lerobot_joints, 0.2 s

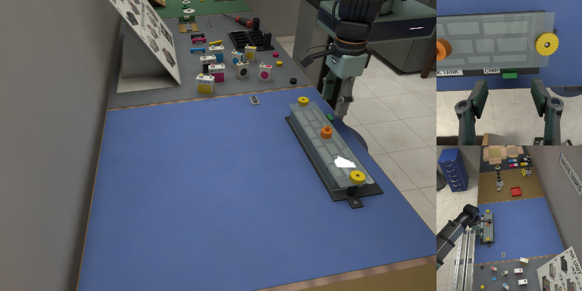R joints 37 96 80 80 0 -96 53, 544 -369 72, 0 0 -100, -100 0 0, 60. Torso joints 567. Base. Camera 1093 -734 480, -74 11 -66, 17 98 -2
{"j1.pos": 36.7, "j2.pos": 95.9, "j3.pos": 79.8, "j4.pos": 79.8, "j5.pos": -0.1, "j6.pos": -96.0, "j7.pos": 53.3, "grip.pos": 63, "t1.pos": 567.2, "forward.pos": 0.0, "left.pos": 0.0, "turn_left.pos": 0.0}

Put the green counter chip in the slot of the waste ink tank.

{"j1.pos": 36.6, "j2.pos": 102.9, "j3.pos": 89.7, "j4.pos": 89.7, "j5.pos": -0.1, "j6.pos": -103.0, "j7.pos": 53.4, "grip.pos": 63, "t1.pos": 567.2, "forward.pos": 0.0, "left.pos": 0.0, "turn_left.pos": 0.0}
